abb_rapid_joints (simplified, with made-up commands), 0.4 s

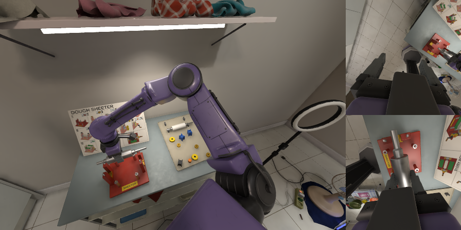R joints 126 14 45 96 -34 -67 5, 497 -57 192, 1 2 -100, 94 -34 1, 38. L joints 154 17 15 66 14 -111 43, 550 301 475, 0 0 -100, 0 -100 0, 94. Torso joints 794. Base. Head -42 42. Camera 112 -55 717, 55 -50 -67, -67 -74 0
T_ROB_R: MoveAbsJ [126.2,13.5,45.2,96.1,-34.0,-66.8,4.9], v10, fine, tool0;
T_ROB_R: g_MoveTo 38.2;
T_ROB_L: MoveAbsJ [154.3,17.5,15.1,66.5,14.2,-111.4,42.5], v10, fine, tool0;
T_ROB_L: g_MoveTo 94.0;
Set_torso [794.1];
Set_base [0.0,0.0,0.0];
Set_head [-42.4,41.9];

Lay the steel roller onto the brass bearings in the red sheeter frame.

T_ROB_R: MoveAbsJ [120.8,11.4,44.1,94.9,-39.3,-61.5,5.7], v150, fine, tool0;
T_ROB_R: g_MoveTo 0.0;
T_ROB_L: MoveAbsJ [154.6,17.6,15.1,66.9,14.1,-111.2,42.5], v10, fine, tool0;
Set_head [-42.3,41.9];
